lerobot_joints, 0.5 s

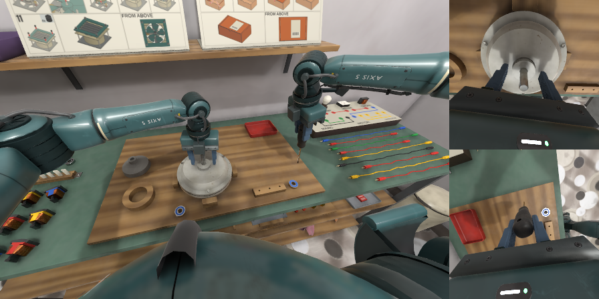R joints 119 59 -119 106 -88 95 -47, 439 -356 206, -1 -28 -96, -100 1 1, 33. L joints 88 9 -93 82 -92 86 -119, 467 -22 118, 0 0 -100, -20 -98 0, 64. Torso joints 386. Base. Camera 109 -18 517, 70 -16 -70, -22 -98 0
{"right_j1.pos": 118.9, "right_j2.pos": 58.8, "right_j3.pos": -118.5, "right_j4.pos": 105.9, "right_j5.pos": -88.5, "right_j6.pos": 94.7, "right_j7.pos": -46.8, "right_grip.pos": 30, "left_j1.pos": 87.6, "left_j2.pos": 9.2, "left_j3.pos": -93.1, "left_j4.pos": 81.8, "left_j5.pos": -91.9, "left_j6.pos": 86.1, "left_j7.pos": -119.1, "left_grip.pos": 58, "t1.pos": 386.1, "forward.pos": 0.0, "left.pos": 0.0, "turn_left.pos": 0.0}

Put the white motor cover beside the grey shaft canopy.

{"right_j1.pos": 115.7, "right_j2.pos": 59.5, "right_j3.pos": -120.1, "right_j4.pos": 105.5, "right_j5.pos": -92.7, "right_j6.pos": 91.9, "right_j7.pos": -47.4, "right_grip.pos": 21, "left_j1.pos": 87.6, "left_j2.pos": 9.1, "left_j3.pos": -93.1, "left_j4.pos": 81.7, "left_j5.pos": -91.8, "left_j6.pos": 86.1, "left_j7.pos": -119.1, "left_grip.pos": 58, "t1.pos": 386.2, "forward.pos": 0.0, "left.pos": 0.0, "turn_left.pos": 0.0}
